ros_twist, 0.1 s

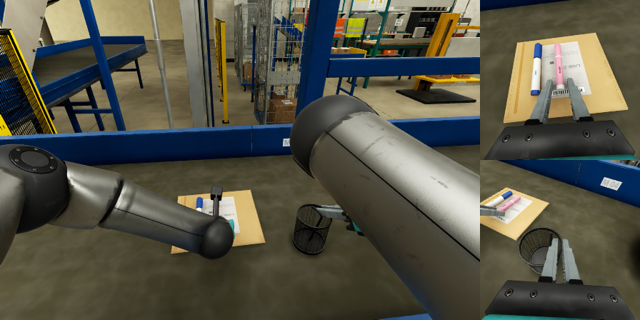R 509 -262 92, 75 33 -58, 40 -92 0, 8. L 552 6 24, 75 0 -66, 0 -100 0, 29. Camera 99 -9 505, 85 -9 -52, -11 -99 0

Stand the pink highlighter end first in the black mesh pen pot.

right_twist: {linear: {x: 0.000, y: 0.000, z: 0.000}, angular: {x: 0.00, y: 0.00, z: 0.00}}
right_gripper: {position: 0.000}
left_twist: {linear: {x: 0.000, y: 0.000, z: 0.000}, angular: {x: 0.00, y: 0.00, z: 0.00}}
left_gripper: {position: 0.000}
